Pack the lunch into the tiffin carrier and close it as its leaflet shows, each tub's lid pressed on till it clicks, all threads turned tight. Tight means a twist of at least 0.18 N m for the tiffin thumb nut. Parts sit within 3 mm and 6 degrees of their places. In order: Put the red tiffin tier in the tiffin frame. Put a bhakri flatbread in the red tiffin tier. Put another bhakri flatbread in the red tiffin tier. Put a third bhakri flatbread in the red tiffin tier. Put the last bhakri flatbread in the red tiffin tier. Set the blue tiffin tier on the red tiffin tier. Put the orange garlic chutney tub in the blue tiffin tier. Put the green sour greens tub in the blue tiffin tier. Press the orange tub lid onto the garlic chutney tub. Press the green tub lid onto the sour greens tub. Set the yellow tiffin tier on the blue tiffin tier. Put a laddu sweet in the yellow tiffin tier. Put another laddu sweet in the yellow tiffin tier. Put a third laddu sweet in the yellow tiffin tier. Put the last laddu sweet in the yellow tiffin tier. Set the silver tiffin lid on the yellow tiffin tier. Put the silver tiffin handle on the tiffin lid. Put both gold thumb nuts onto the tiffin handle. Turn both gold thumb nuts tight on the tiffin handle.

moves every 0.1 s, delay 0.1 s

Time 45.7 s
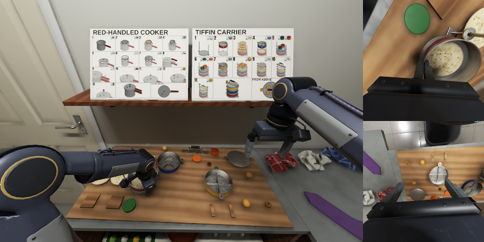C531 R575580335500600500400500499110e584537259 L461647347489598516443481580003e438540284 E500531

R499501498500500500460 L508498493
R497511497500500500460 L513498490500500500500
R494523495500500500460 L517498489
R491536493500501500500 L520499490498501498500
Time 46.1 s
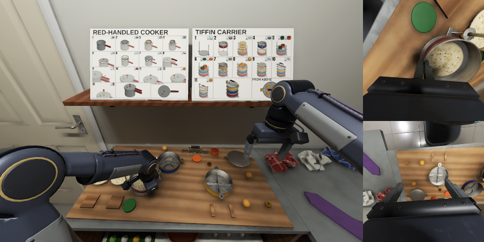C531 R574585334500600499400500499102e584537257 L466647344490598515443482580003e440540283 E500531

R488544491501501500460 L522499492495503496500
R486549491501501500460 L523498493493505495500
R486551491500501500463 L524498492493506495500
R486550491 L525499492494507496500
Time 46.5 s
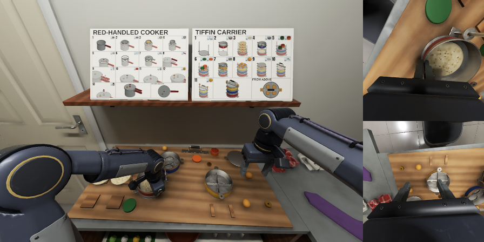C531 R569605331500600500400500501065e584537254 L476647341497600506447493585003e441541287 E500531

R486551490 L526499490494509496500
R486551490501501500500 L526498489496511498500
R485551490 L525499488499513499500
R486548491 L525499488501514500500
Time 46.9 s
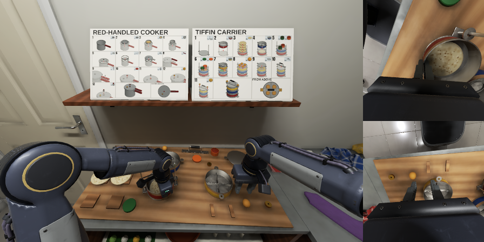C531 R563627327500600500400500502036e584537258 L486647337501600500461500592003e443542290 E500531

R487546491 L524498487501514500500
R490537493 L523498487500513500500
R494525495500501500500 L521498489500511500500
R497513497 L518499491501509500500
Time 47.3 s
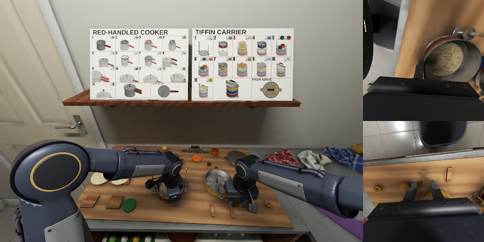C531 R559643324500600500400500502036e585539266 L496647332501600500479500598003e447542291 E500531

L513499493501506500500
R499499499 L507499496
hold
hold
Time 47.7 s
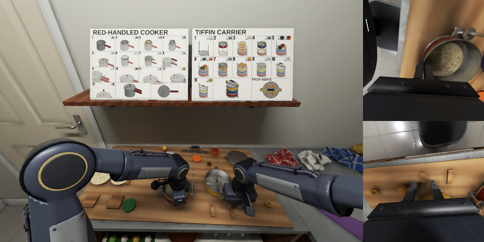C531 R558644324500600500400500503036e585539267 L500647330501600500484500599003e449542292 E500531

hold
hold
hold
R500499498 L500499499
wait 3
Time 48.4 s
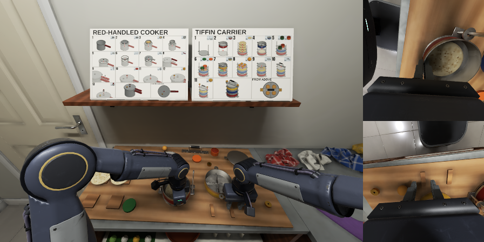C531 R559644324500600500400500503036e585539266 L500647330501600500484500599003e449542292 E500531

R501504500 L500499499500501500540
R501509501 L500499499500501500540
R501517500 L500499500500500500540
R500522499501500501500 L499499501501500500540
R500520499 L496500508501500500540
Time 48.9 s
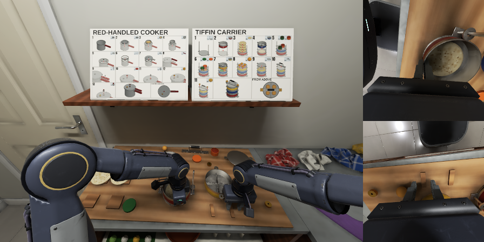C531 R559649324500600500400500503036e585540271 L500647331501600500484501599010e449543292 E500531

R499513500500500500464 L493502514500500501540
R499506500 L494504511500500501538
L497504504
L499503499
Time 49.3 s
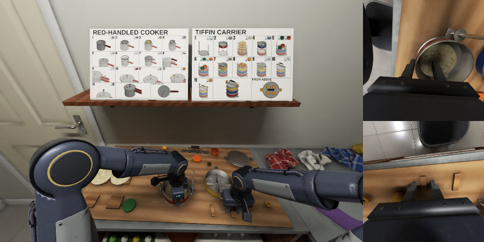C531 R559655324500600500400500503036e586541275 L498648335500600500484500599053e449544294 E500531

L499503499
L500502499
L500501499
hold
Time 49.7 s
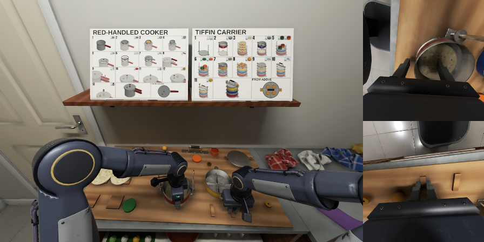C531 R559654324500600500400500503015e586541275 L498649335500600500484500599070e449544295 E500531

hold
hold
hold
L500501499
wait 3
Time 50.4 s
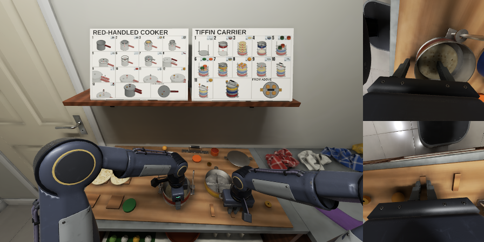C531 R559654324500600500400500503015e586541275 L498650335500600501484499599070e450544295 E500531

L499501499
hold
hold
L499501499
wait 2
L500501501
L500501503
L500501504
L500501504
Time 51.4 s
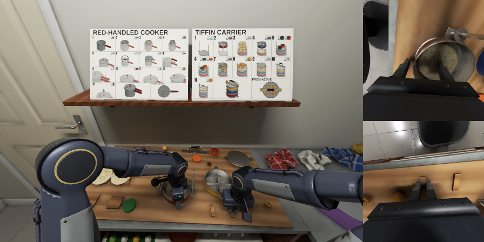C531 R559654324500600500400500503015e586541275 L498650336500600501484499599070e450545296 E500531

L500501503
L500501503
hold
hold
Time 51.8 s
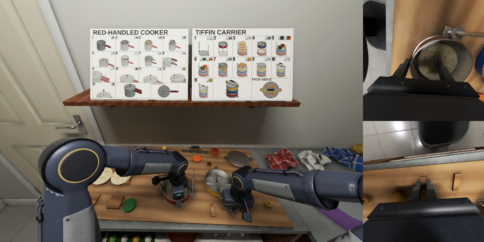C531 R559654324500600500400500503015e586541275 L499650338500600501484499599070e450545296 E500531

hold
L502501500
L504501500
L505501500
L505501500
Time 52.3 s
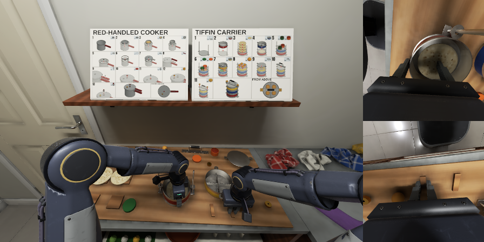C531 R559654324500600500400500503015e586541275 L500650338500600501484499599070e451545297 E500531

L505501500
L504501499
hold
L502500499
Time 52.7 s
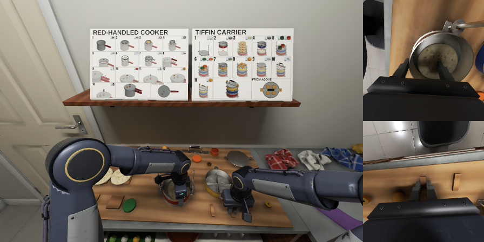C531 R559654324500600500400500503015e586541275 L501650338500600501484499599070e452546297 E500531

hold
hold
L499501499
L497501498
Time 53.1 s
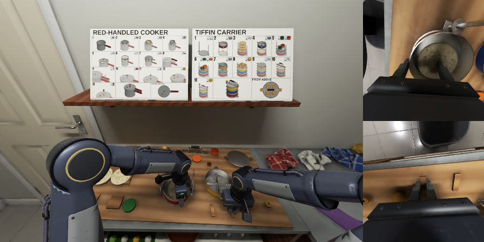C531 R559654324500600500400500503015e586541275 L501650338500600501484499599070e452546297 E500531

L496501498
L495501498499500500500
L495501498
L495501498
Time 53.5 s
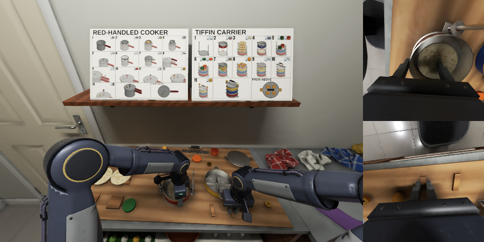C531 R559654324500600500400500503015e586541275 L500650338500600501484499599070e451545297 E500531

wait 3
L498501498
hold
L498500498
L498498498
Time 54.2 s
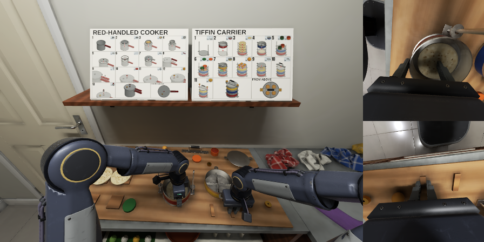C531 R559654324500600500400500503015e586541275 L499650338500600500484500599070e451545297 E500531

L498496498
L499494499
L500495499
hold
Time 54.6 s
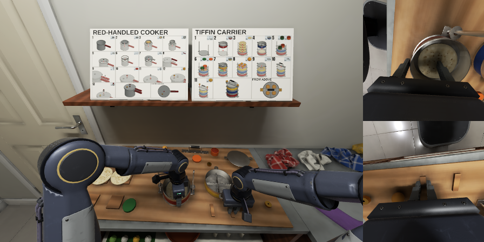C531 R559654324500600500400500503015e586541275 L499648338500600500484500599070e450545296 E500531

L500499499
hold
L500497499
L500488499
L500477499
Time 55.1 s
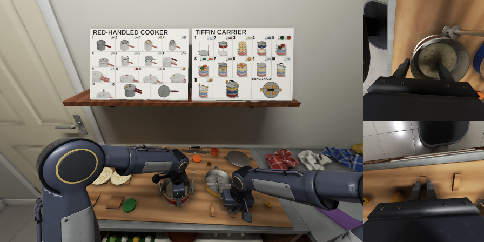C531 R559654324500600500400500503015e586541275 L499646337500600500484500599070e449544295 E500531

L499468500
L497466501
L489472504
L478481508500500500540
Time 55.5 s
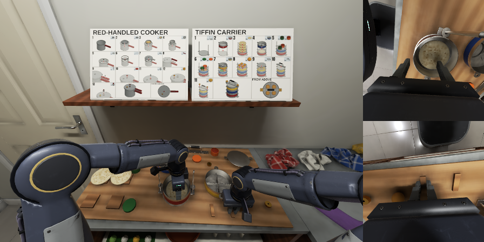C531 R559654324500600500400500503015e586541275 L497633338500600500484500599070e446542290 E500531

L464488513
L454491516
L448495515
L446498513500501500500
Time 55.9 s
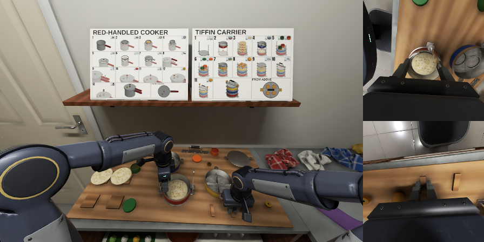C531 R559654324500600500400500503015e586541275 L480629344500600500484500599085e437541285 E500531

L445502510
L446504508
L445508506
L446511506
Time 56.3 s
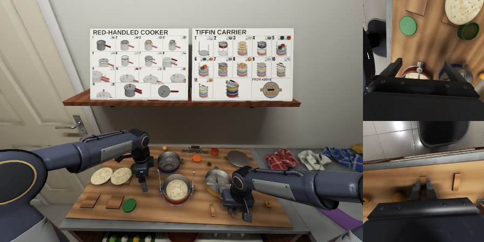C531 R559654324500600500400500503015e586541275 L457631348501600500485500599110e430541282 E500531

R502500499 L447512507
R505500498 L447514508
R509500497 L448515508
R514500495500499499500 L448515509
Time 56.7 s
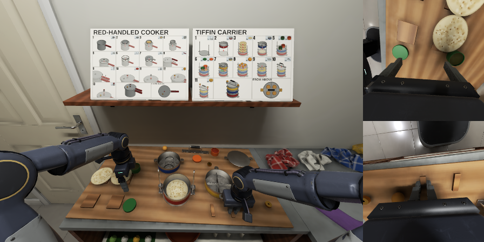C531 R560654324499600500400499503015e586541274 L437637351501600499485501599110e426543282 E500531

R520500494500499499500 L449513510
R522500492 L449512509
R523500491500499498500 L449512509
R522500491 L453511507501501501500
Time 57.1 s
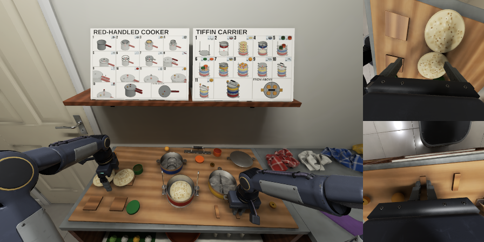C531 R566654323498600501400498501015e587540270 L412643355501600500485501599110e419548286 E500531

R520500492 L462510505
R518500492499499499500 L474508503
R515500493 L488505502
R512500494 L496501500
